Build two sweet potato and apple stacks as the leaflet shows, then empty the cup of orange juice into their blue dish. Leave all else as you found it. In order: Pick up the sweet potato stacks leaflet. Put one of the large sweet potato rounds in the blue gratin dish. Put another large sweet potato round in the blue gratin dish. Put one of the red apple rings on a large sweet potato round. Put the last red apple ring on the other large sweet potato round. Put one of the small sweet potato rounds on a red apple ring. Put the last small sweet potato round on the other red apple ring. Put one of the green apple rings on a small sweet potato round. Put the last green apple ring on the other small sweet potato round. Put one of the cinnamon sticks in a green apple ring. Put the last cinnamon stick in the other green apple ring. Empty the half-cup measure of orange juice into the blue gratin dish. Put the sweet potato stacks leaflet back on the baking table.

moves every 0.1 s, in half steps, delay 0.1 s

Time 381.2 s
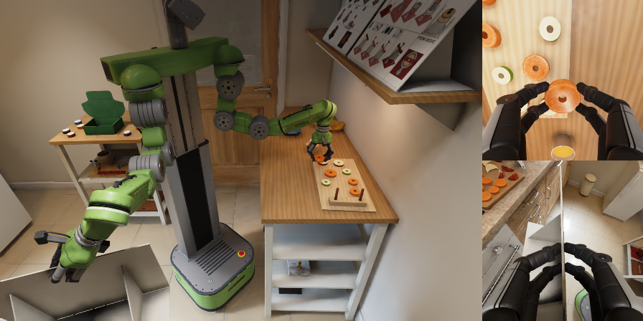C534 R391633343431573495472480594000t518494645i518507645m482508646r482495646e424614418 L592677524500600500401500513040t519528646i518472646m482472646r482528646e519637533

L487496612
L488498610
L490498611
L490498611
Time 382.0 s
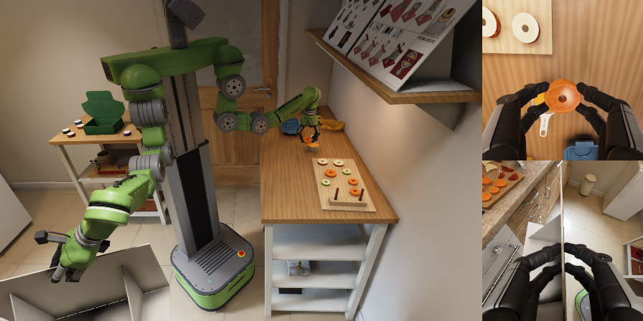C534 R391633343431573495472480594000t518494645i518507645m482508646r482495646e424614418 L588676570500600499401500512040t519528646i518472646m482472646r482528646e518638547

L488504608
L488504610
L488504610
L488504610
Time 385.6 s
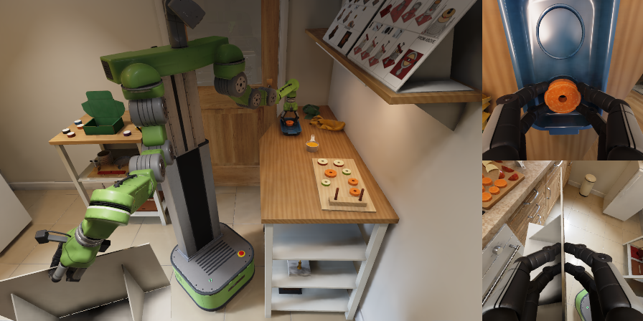C534 R391633343431572495472480594000t518494646i518507645m482508646r482495646e424614418 L578692657500600500401500510041t519529646i518471646m482471646r482529646e532622596

L497502501500496500500t500502500i500498500m500498500r500502500
L496500501500496500500t500502500i500498500m500498500r500502500
L498496499t500506500i500494500m500494500r500506500
L500476494i500494500m500493500r500507500
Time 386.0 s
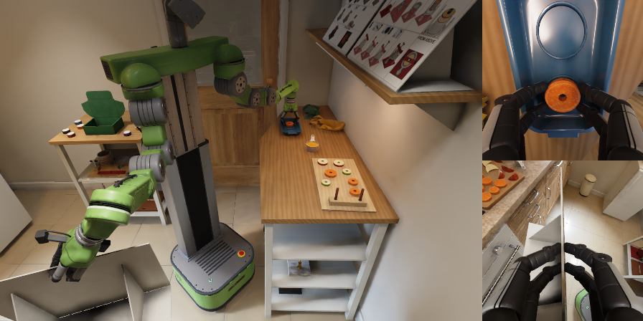C534 R391633343431572495472480594000t518494646i518507645m482508646r482495646e424614418 L578693657500600500400500508046t519531646i518469646m482469646r482531646e532622596

L503456480m500495500r500505500
L507452448m500498500r500502500
L513460413
L517470394
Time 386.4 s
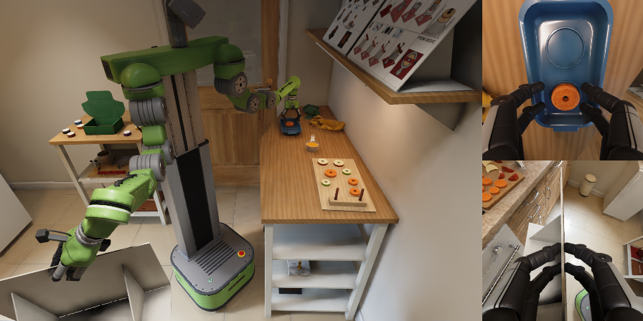C534 R391633343431572494472480594000t518494646i518507645m482508646r482495646e425614418 L579685650500600500400500508056t519536646i518464646m482464646r482536646e531625591

L519478390
L519484390
L521488391
L521492391e494520439
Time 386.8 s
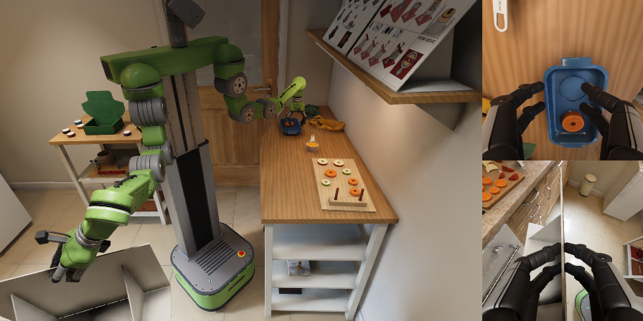C534 R391633343431572495472480594000t518494646i518507645m482508646r482495646e424614418 L583681627500600501400500508056t519536646i518464646m482464646r482536646e529632576

L521494389
L521494389
L521494389
L521496389
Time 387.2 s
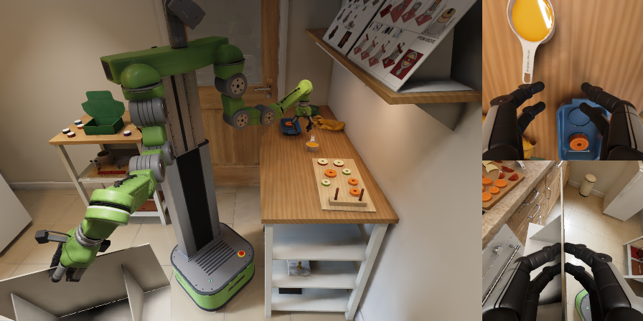C534 R391633343431572495472480594000t518494646i518507645m482508646r482495646e424614418 L588679604500600501400500508056t519536646i518464646m482464646r482536646e526635563

L519498388
Rt501513493i499477486m499476485r499517491 L521500389497502501500
L521500389
L521500391
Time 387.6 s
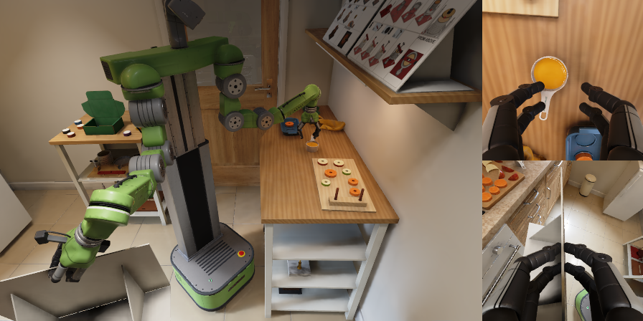C534 R391633343431572495472480594000t519494646i518507645m482508646r482495646e424614418 L593679580500600501400500509056t519536646i518464646m482464646r482536646e524635553

L521502391498500499500
L521502391e502504463
L521502391
L521504391
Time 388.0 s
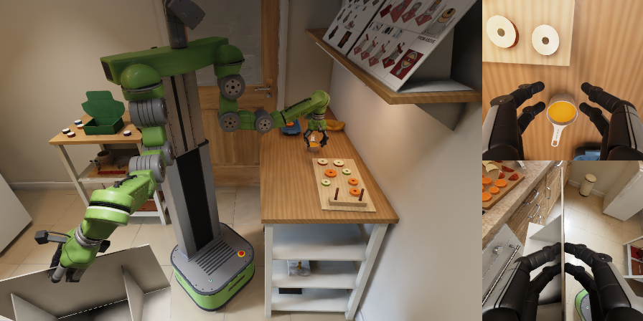C534 R391633343431572495472480594000t519494645i518508645m482508645r482495645e424614418 L597679557500600501400500509056t519536646i518464646m482464646r482536646e524635544

L522504391
L521506391
L520508393498502499500
L520510393
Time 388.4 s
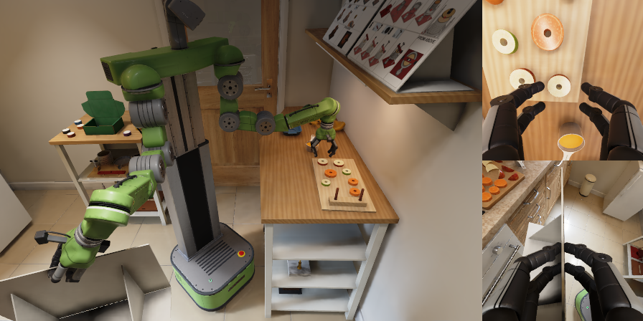C534 R391633343431572495472480594000t519494645i518508645m482508645r482495645e424614418 L602680533500600501400500509056t519536646i518464646m482464646r482536646e526634537

L518512398
L517516415
Re501496498 L513518437e519508475
L507512467
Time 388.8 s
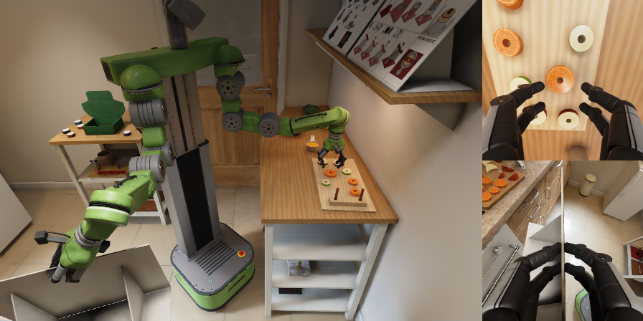C534 R391633342431572495472480594000t519494645i518508645m482508645r482495645e424614418 L606684513500600501400499509056t519536646i518464646m482464646r482536646e531632529

hold
hold
hold
hold
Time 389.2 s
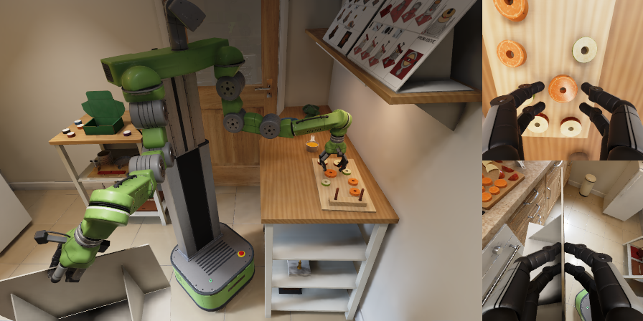C534 R391633343431572495472480594000t519494645i518508645m482508645r482494645e424614418 L607685510500600500400500509056t519536646i518464646m482464646r482536646e532633527

hold
hold
hold
hold
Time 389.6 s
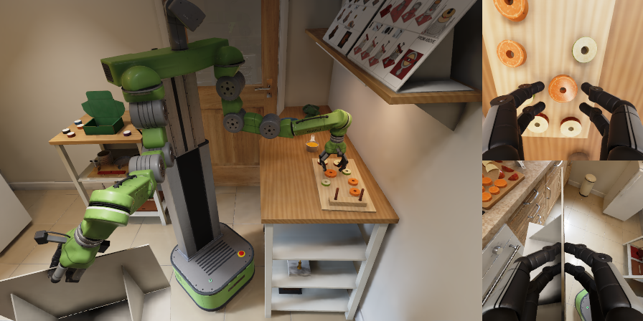C534 R391633343431572495472480594000t519494645i518508645m482508645r482494645e424614418 L607685510500600500400500510056t519536646i518464646m482464646r482536646e532634527

L499514504
L499530504
L499534504
L499530504
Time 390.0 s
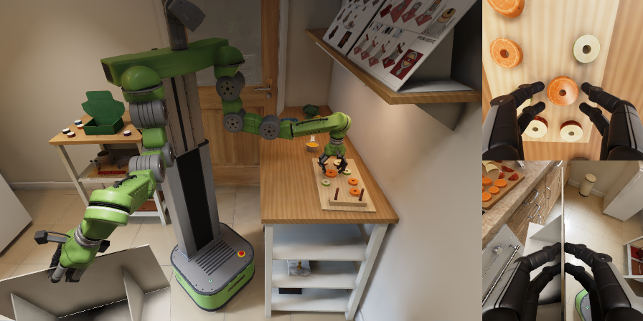C534 R391633343431572495472480594000t519494645i518508645m482508645r482494645e424614418 L607689510500600500400500510056t519536646i518464646m482464646r482536646e532635527

L499520504
L499512502t500498500i500502500m500503500r500497500
L499504502500502500500t500495500i500505500m500508500r500492500
Lm500505500r500495500
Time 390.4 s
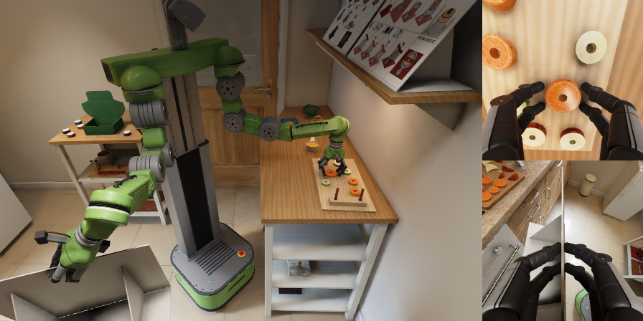C534 R391633343431572495472480594000t519494645i518508645m482508645r482494645e424614418 L607693511500600500400500510055t519535646i518464646m482465646r482535646e532637527

L499500502500502500500t500495500i500505500m500505500r500495500
L499500502500504500500t500496500i500504500m500505500r500495500
Lt500496500i500504500
L499496504500502500500t499500500i500501500m500501500r500499500
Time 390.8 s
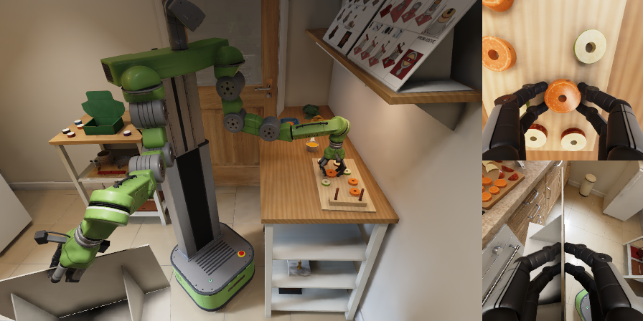C534 R391633343431572495472480594000t519494645i518508645m482508645r482494645e424614418 L607693511500600500401500512044t519530646i518469646m482470647r482529647e532637527

L496478511t500497499i500505499m500506499r500495499
L494460523t500493498i500511497m500511497r500489497
L488454553t500490498i500513497m500514497r500486497
L480462584m500513497r500487497
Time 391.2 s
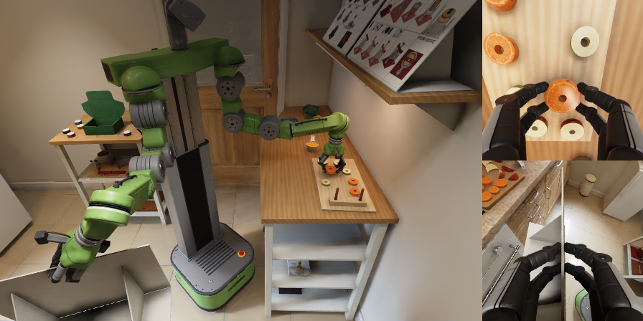C534 R391633343431572495472480594000t519494645i518508645m482508645r482494645e424614418 L606687514500600500401500513041t519529646i518471646m482471646r482528646e531636528

L476470602
L474478605t500492498
L476484606
L476488606
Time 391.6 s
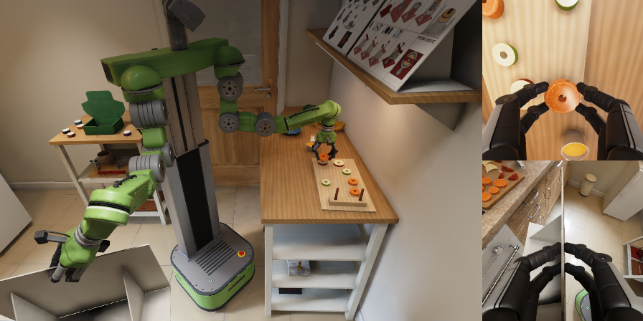C534 R391633343431573495472480594000t519494645i518508645m482508645r482494645e424614418 L601682534500600500401500513041t519528646i518471646m482471646r482528646e526635535

L476490606500498500500
L474492605
L474492607
L474496607
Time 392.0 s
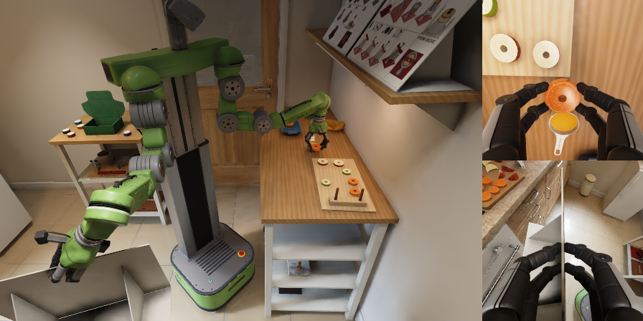C534 R391633343431572495472480594000t519494645i518508645m482508645r482494645e424614418 L596680556500600499401500512041t519528646i518471646m482471646r482528646e522635542

L476496606
L476498606
L474498607502498501500
L474498607
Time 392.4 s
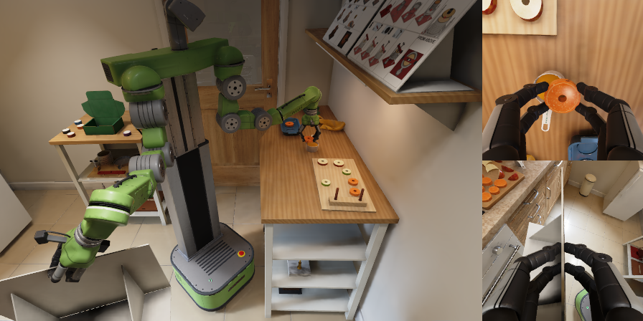C534 R391633343431572495472480594000t519494645i518508645m482508645r482494645e424614418 L591679579500600499401500512041t519528646i518471646m482471646r482528646e522635550

L474500605
Rt499513493m500477486 L474502605
L476502606
L476504606
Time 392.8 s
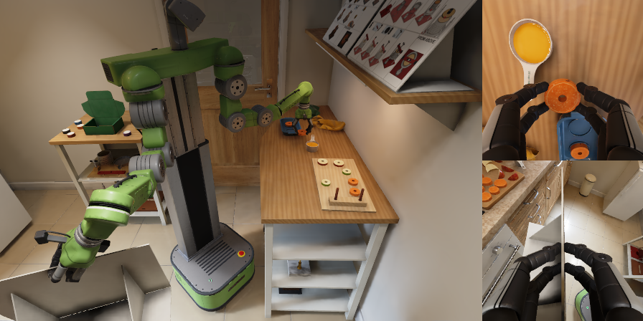C534 R391633343431572495472480594000t518494645i518508645m482508645r482495645e424614418 L586680601500600499401500511041t519528646i518471646m482471646r482528646e523634559

L474504607
L474506605502498501500
L475510604
L476514600
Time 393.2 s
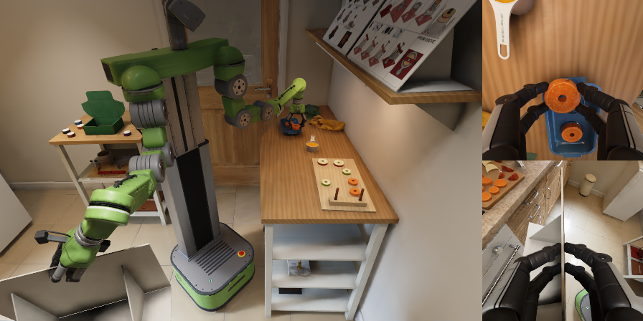C534 R391633343431572495472480594000t518494645i518507645m482508645r482495645e424614418 L581681623499600499401499510041t519528646i518471646m482471646r482528646e525632570

L480516584
L485516562
L493512533
hold
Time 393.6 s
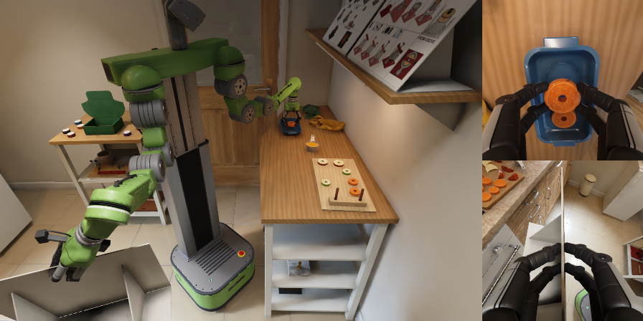C534 R391633343431572495472480594000t518494645i518507645m482508645r482495645e424614418 L577685639499600499401499510041t519528646i518471646m482471646r482528646e527630581

hold
hold
L498498499
L498500499
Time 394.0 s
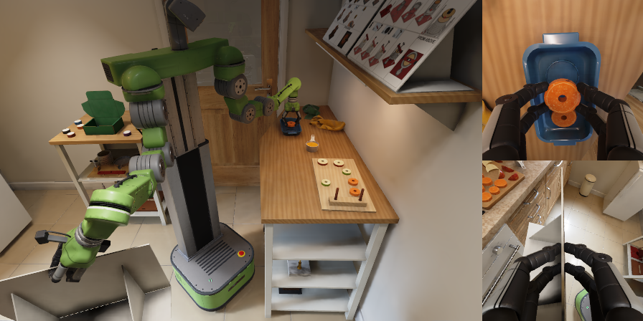C534 R391633343431572495472480594000t518494645i518507645m482508645r482495645e424614418 L577685639499600500401499510041t519528646i518471646m482471646r482528646e527630582

L497506490
L498514480
L497518478
L498520480
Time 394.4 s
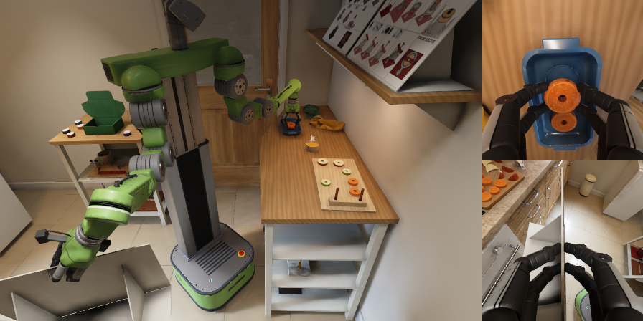C534 R391633343431572495472480594000t518494645i518507645m482508645r482495645e424614418 L577687636499600500401499510041t519528646i518471646m482471646r482528646e526632580

L498520487
L498520493t500494499i500509499m500510498r500491498
L498520499t500498499i500503499m500503499r500497499
L498518499t500501500i500499500m500499500r500501500
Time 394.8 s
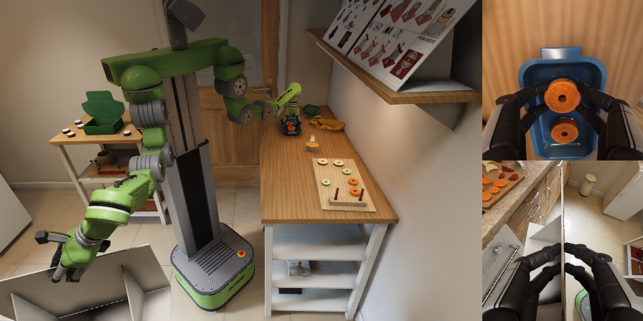C534 R391633343431572495472480594000t518494645i518507645m482508645r482495645e424614418 L577691634499600500401499510041t519528646i518471646m482471646r482528646e525635577

L497512501501498498500t500501500i500499500m500499500r500501500
L497504501501496498500t500502500i500498500m500498500r500502500
Lt500502500i500498500m500497500r500502500
L498498499498498499500t500506500i500494500m500494500r500507500
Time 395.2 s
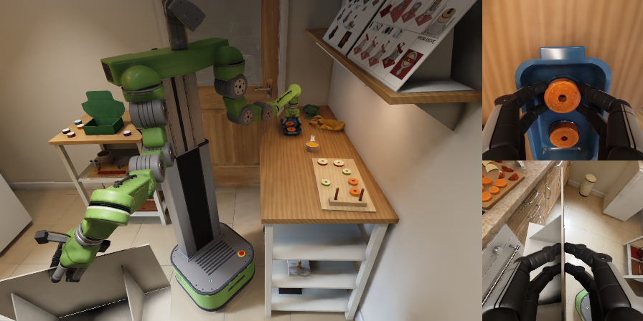C534 R391633343431572495472480594000t518494645i518507645m482508645r482495645e424614418 L577693634500600500400500508045t519530646i518469646m482469646r482530646e525636577

L500480494i500494500m500493500r500508500
L504460482i500496500m500495500
L514456448500500500500m500498500r500503500
L521468414499502502500t499498500i500503500m500503500r500497500
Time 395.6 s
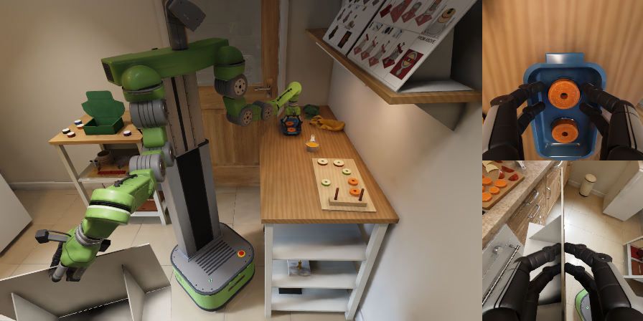C534 R391633343431572495472480594000t518494645i518507645m482508645r482495645e424614418 L578688631501600500400501508056t519536646i518464646m482463646r482537646e525634576

L527478397499504502500t499497500i500505500m500505500r500495500
L528482393500504500500t500498500i500502500m500502500r500498500
L527486395498504499500t500498500i500503500m500503500r500497500
L527490395t501500500i500499500m500500501r500500501
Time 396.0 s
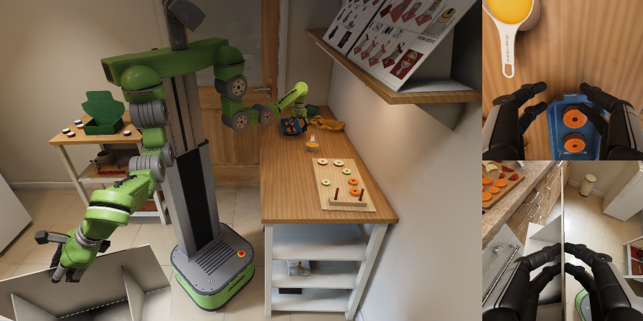C534 R391633343431572495472480594000t518494645i518507645m482508645r482495645e424614418 L583683609500600501401500510050t518533646i518467646m482467646r482534646e523635565

L527492395497504501500
L528492393m500499500e497502454
L530494394498504499500e500504458
L530496394t499500500
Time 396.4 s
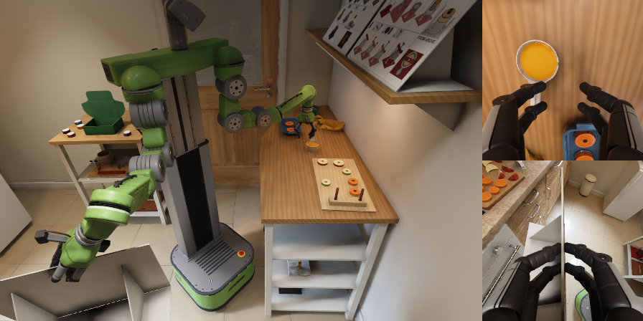C534 R391633343431572495472480594000t518494645i518507645m482508645r482495645e424614418 L590682587500600501401500512051t519533646i518466646m482467647r482534647e522635555

L528498393498504499500r500500499
L528500393
L527500395497504501500
L529502396497504501500
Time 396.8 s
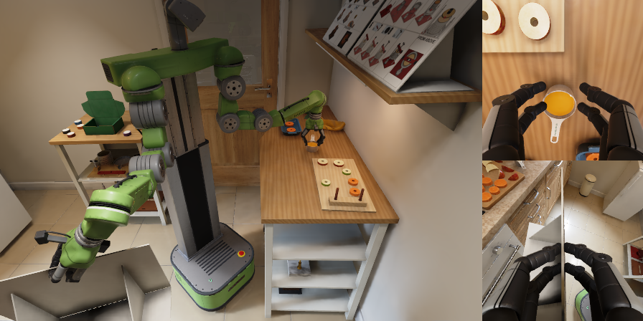C534 R391633343431572495472480594000t518494645i518507645m482508645r482495645e424614418 L596681564500600501401500515051t518533646i518466646m482466647r482533646e522634547

L529506396498504499500
L526510401
L522514419498502499500
Re501496498 L516518440e515512480
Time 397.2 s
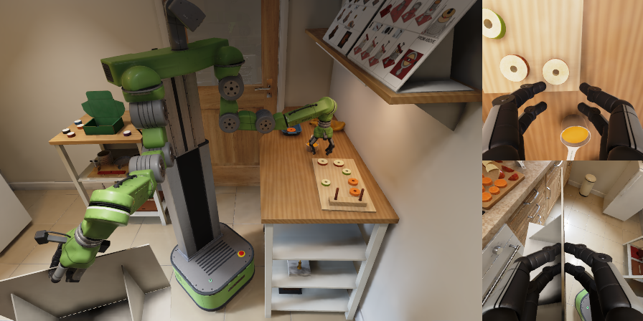C534 R391633343431572495472480594000t518494645i518507645m482508645r482495645e424614418 L602683543500600500401500517051t518533646i518466646m482466647r482534646e526633540

L508514469498502499500
hold
hold
hold
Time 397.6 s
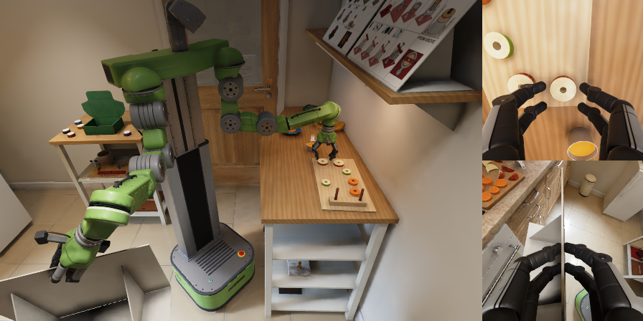C534 R391633343431572495472480594000t518494645i518507645m482508645r482495645e424614418 L604685537500600500402500518051t518533646i518466646m482466647r482534646e528635537

hold
hold
L499514502
L499530504
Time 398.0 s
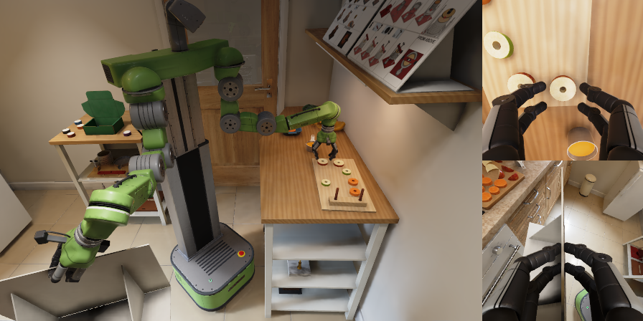C534 R391633343431572495472480594000t518494645i518507645m482508645r482495645e424614418 L604685537500600500402500518051t518533646i518466646m482466647r482534646e527635537

L497534503
L497528503
L497520501
L499512502t500498500i500502500m500503500r500498500
